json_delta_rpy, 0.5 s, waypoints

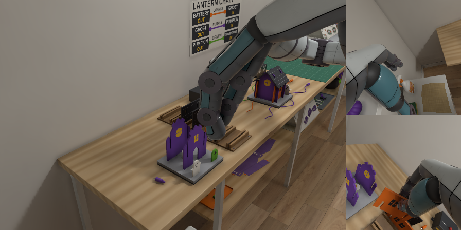R 717 -189 241, 10 0 -99, 99 4 10, 0, tips 21 48 153, 29 67 155, 5 69 154. L 503 545 525, 0 0 -100, -100 0 0, 119, tips 21 14 152, 30 -130 154, 6 -130 154. Base. Camera 528 810 667, 31 -83 -47, -94 -34 -2

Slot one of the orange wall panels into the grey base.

{"right": {"position": {"x": 25.4, "y": 53.9, "z": 38.5}, "rotation": {"roll": 0.2, "pitch": 0.1, "yaw": 20.8}, "thumb": {"thumb_x": 2.4, "thumb_y": 18.3, "thumb_z": -6.6}, "index": {"index_x": -0.2, "index_y": -12.6, "index_z": -4.8}, "middle": {"middle_x": 0.8, "middle_y": -4.5, "middle_z": -2.5}}, "left": {"position": {"x": 0.0, "y": 0.2, "z": 0.0}, "rotation": {"roll": -0.1, "pitch": 0.0, "yaw": 0.0}}}
